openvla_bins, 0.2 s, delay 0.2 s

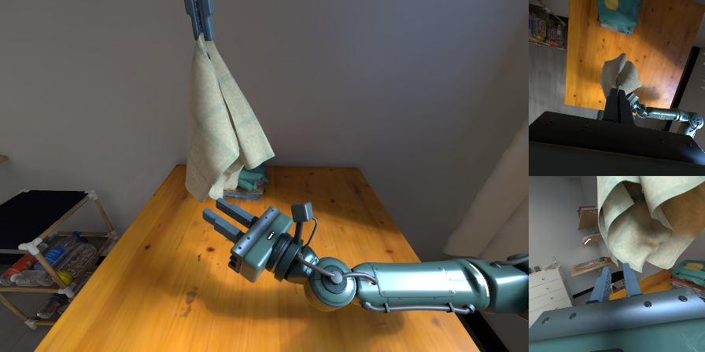R -83 60 379, -83 -45 32, 52 -45 72, 22. L -82 -198 296, 0 73 68, 100 5 -6, 2. Base. Head 0 32. Camera 1230, 0 -85 -53

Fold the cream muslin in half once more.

120 124 131 128 128 128 51 128 128 128 128 128 128 8 128 128 128 128 128
